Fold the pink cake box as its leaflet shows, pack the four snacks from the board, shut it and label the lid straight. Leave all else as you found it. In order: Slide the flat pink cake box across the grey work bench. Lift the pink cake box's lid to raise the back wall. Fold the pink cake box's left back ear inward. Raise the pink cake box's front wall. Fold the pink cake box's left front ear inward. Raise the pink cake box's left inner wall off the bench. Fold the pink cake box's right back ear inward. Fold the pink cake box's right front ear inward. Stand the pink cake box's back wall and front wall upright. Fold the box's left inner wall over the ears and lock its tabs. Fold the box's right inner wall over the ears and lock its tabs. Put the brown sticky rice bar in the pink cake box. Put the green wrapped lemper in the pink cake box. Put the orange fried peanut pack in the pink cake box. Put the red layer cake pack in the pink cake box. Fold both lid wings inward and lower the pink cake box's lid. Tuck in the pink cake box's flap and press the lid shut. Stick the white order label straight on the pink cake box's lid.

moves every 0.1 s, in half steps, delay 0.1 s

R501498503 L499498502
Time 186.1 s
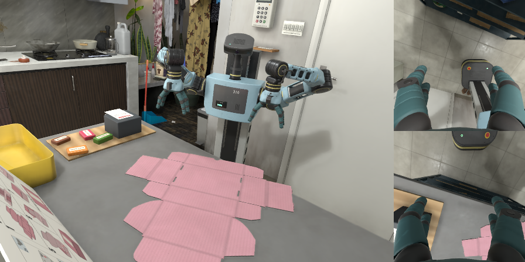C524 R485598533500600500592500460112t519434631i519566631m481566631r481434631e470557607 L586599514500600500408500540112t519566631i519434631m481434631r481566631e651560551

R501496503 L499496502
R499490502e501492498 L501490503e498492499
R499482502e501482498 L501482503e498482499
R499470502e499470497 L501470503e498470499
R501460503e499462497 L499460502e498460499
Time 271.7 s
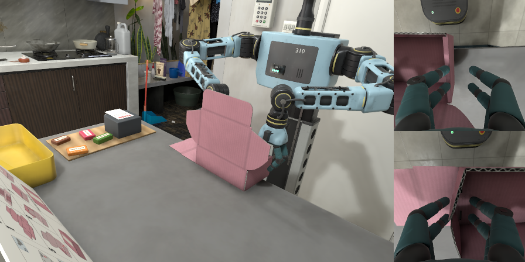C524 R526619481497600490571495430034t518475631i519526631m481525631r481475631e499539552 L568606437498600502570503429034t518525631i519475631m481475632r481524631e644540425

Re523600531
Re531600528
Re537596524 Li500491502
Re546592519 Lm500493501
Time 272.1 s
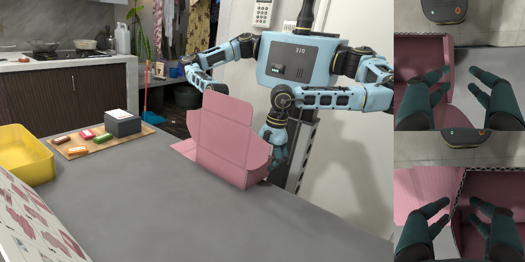C524 R526619481498600491571495430034t518475631i519526631m481525631r481475631e503556558 L568606437498600502570502429033t518525631i519475631m481475632r481524631e644540425

Re555592515
Re564590510
R500490500e558574503
R500464500e533540496
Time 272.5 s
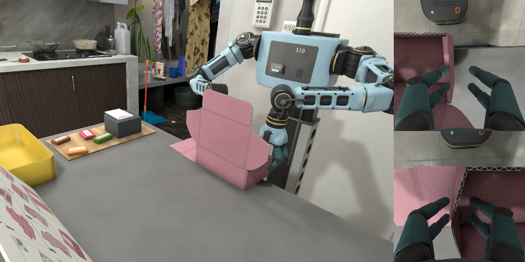C524 R526619481498600490571495430034t518475631i519526631m481525631r481475631e511571561 L568606437498600501570502429034t518525631i519474631m481474631r481524631e644540425

R501430498e505504485
R500398496e482474476 Li500493502
R496394509494502493500e475468497 L502510501
R487420538485504480500 L502486501m500494501
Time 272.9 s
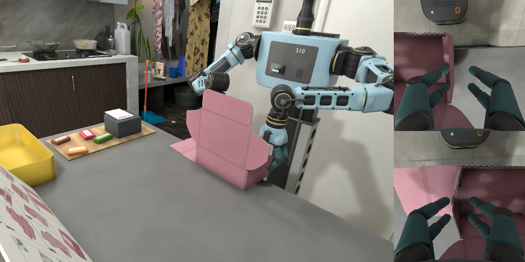C524 R526607481497599490571495430034t518475631i519526631m481525631r481475631e514575559 L568606437498600501570502429034t518525631i519474631m481474631r481524631e644540425

R475456572474506466500t500499500 L501470503
R466486601464506454500 L493462510495500497500m500497501
R462504619458508449500 L477468525492500503500i500503499m500503499
R460516623456508448500 L451482543490500507500i500506498m500505499
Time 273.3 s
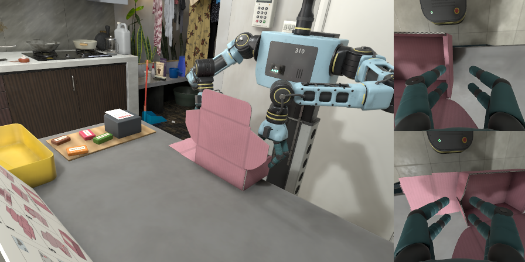C524 R522600492517595474565469430035t518475631i519526631m481525631r481475631e511572575 L567602437499600500570500429041t518525631i519468633m481469632r481524631e644538425

R459532616454508452500e552448686 L427492556489500510500i500506498m500505499e429496515
R457554601455510459500e572470644 L414494561488500512500i500504499
R455574592457512464500 L420506553488500512500
R455588587459514470500 L440528534491500509500
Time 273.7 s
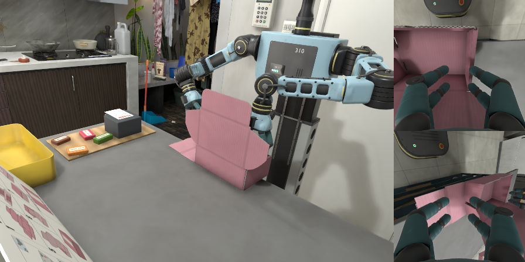C524 R515605511540576449548435441035t518475631i519526631m481525631r481475631e519565608 L555600446494600493570499429035t518525631i519474631m481474631r481524631e633537427

R458594586461514471500 L463562514497500507500
R458596586461512471500 L479598497
R465602574460512472500 L489612490
R478614552458512472500 L497606492499500502500
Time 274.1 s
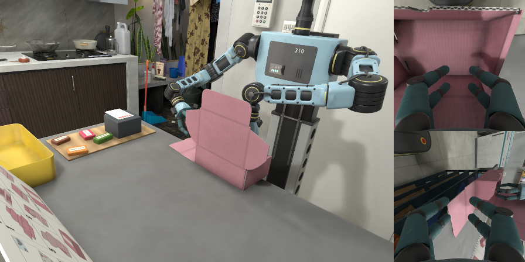C524 R507620526547553430530415456035t518475631i519526631m481525631r481475631e534572616 L548611448491599491570500429034t518525631i519475631m481474631r481524631e625542430

R497616525461512475500 L502584496
R511600501468510478500 L504560500e496522509
R527568480477508487500 L504540500
R541536460488504492500
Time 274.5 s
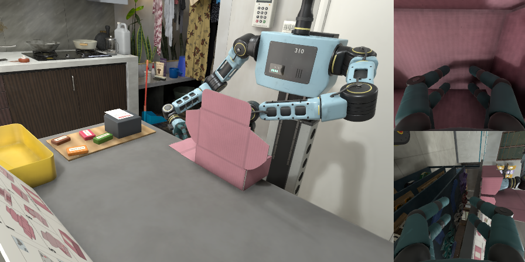C524 R505638530548528417514404476035t518475631i519526631m481525631r481475631e539583606 L547624448490599490570500429033t518525631i519476631m481474631r481524631e623549433

R547512451
R540496457500498500500 Lt500500501
R528476469498496504500 Lt500501501m500501500
R515446483496492505500 Lt500498500i500505499m500507498r500495499
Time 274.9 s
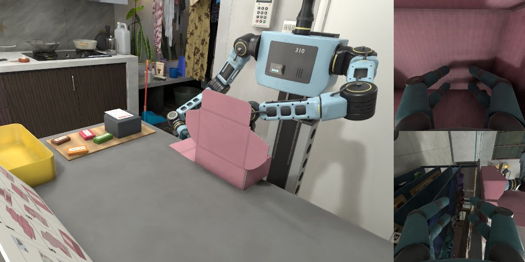C524 R512640523548524416513403479035t518475631i519526631m481525631r481475631e542587601 L547624448491599491570500429033t518525630i519475630m481474631r481524631e623548433

R508418484493486510500m500501500e493480530 Lt500494499i500510498m500512497r500490498
R508404479491478515500e479476526 Li500511498m500511497r500489497
R508400468490470522500 Lr500493498
R510402460491466524500 Lt500495500i500505500m500500501r500499500
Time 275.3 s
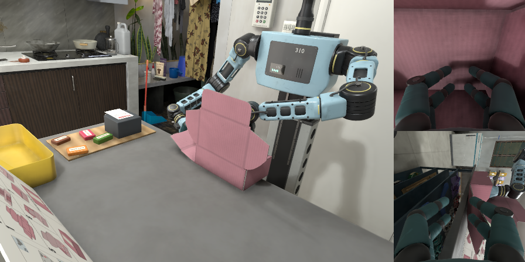C524 R514627520554525419521403485035t518475631i519526631m481524631r481475631e542585605 L547624448491599491570499429027t518523629i519480629m481485629r481516629e623549433

R508408446498470523500 Lt501498501i500500501m500496501r500504501
R504418431508482517500 Li500497502m500494502r500506502
R501430423516494512500m500502500 Lt500500501i500496502m500494501r500506502
R498440424518502508500 Li500495502
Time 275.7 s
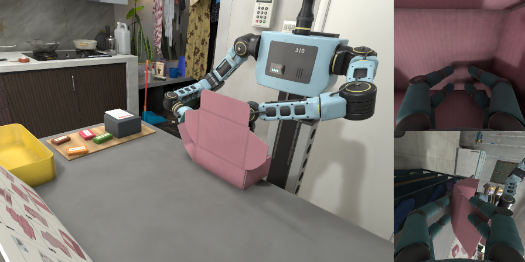C524 R515612511562532429535407488035t518475631i519526631m481524631r481475631e535582604 L547624448492599490570499428024t518523629i519483629m481482630r481519630e622548433

R499452440515504505500m500503500 Lm500497501r500503501
R499472464 Lt500501501i500494502m500497500
R500488485504502502500 Lr500502500
Rm500503501 Lm500498500r500502500
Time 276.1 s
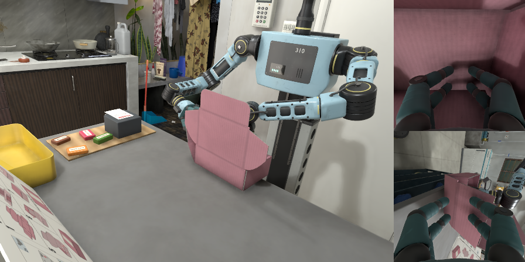C524 R515605502560540431538410480035t518475631i519526631m481525631r481475631e528580600 L547624448492599490570499429025t518523629i519483629m481478630r481522631e622548433

hold
Li500493502
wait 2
R503500499
R504500497
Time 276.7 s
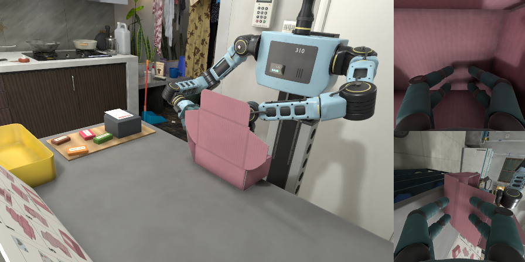C524 R515605502560541431538410480035t518475631i519526631m481525631r481475631e528580600 L547624448492599490570499429025t518523629i519483629m481477630r481523631e622548433

Li500494502
hold
hold
R508492477509500500500
R515484454516500499500m500501500
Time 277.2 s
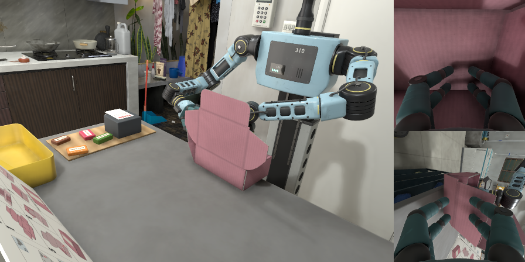C524 R515605501560541431538410480035t518475631i519526631m481526631r481475631e528580600 L547624448492599490570499429025t518523629i519483629m481477630r481523631e622548433

R521474431523500498500
R523472422525502498500
R528482427527502504500
R529500438526502510500m500501501
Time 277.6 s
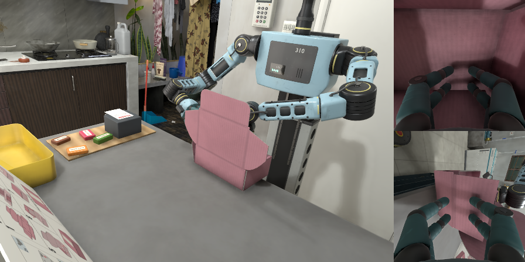C524 R518601490560549437537413468035t518475631i519526631m481525631r481475631e523580593 L547624448492599490570499429025t518523629i519483629m481477630r481524631e622548433

R534520450528502520500 Lr500499500
R535532459531500528500
R530528470538500537500
R520518481544500543500m500499500
